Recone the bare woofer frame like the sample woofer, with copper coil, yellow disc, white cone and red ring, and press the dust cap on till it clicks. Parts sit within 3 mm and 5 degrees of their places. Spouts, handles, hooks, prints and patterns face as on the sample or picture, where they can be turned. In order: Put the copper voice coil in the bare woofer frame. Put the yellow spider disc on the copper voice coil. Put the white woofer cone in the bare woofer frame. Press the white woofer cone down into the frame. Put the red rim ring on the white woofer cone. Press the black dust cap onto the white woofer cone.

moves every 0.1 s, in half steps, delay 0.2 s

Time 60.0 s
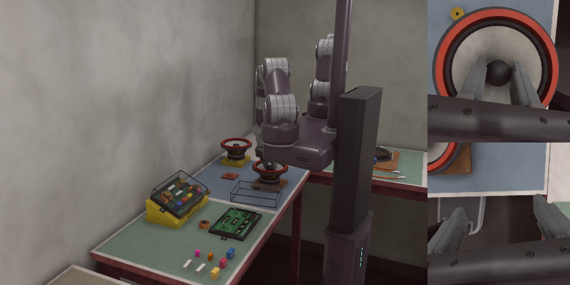C519 R609667714466593512532500595094e629544705 L562686699524590536583500445035e549569652

hold
hold
L499500497500500500510
L499500497500500500508
hold
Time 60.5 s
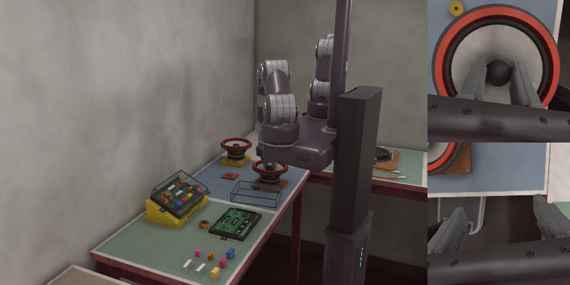C519 R609667714466593512532500595094e629544705 L562686699521592532583500445035e550568655

hold
L501490498
L501478498
L501472498
L503476499
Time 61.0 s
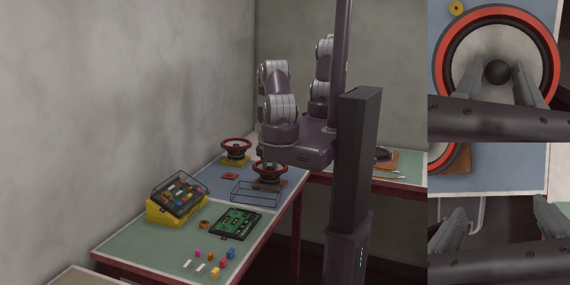C519 R609668714466593512532500595094e629544705 L562686699521593532583500445043e550567655

L502484501
hold
hold
hold
L501498498500500500466
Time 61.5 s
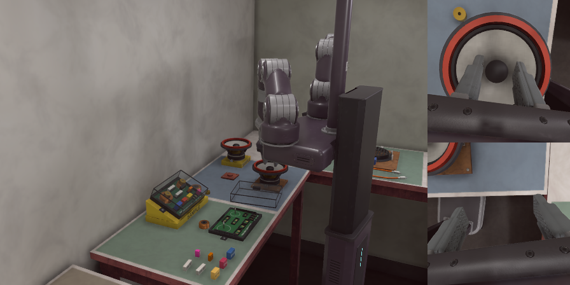C519 R609668714466593512532500595094e629544705 L562681699521593532583500445043e550563654

hold
hold
hold
L499502497
L499508497
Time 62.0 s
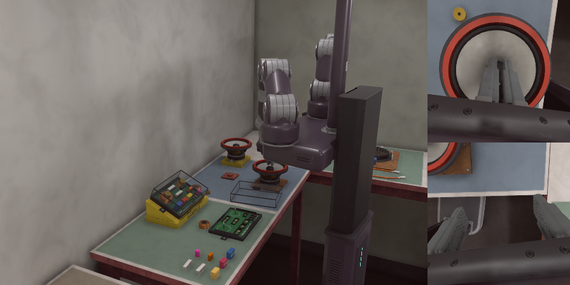C519 R609668714466593512532500595094e629544705 L563681700521593532583500445008e550563654

L499512497
L500514500
L501520498
L503528499
L502534501
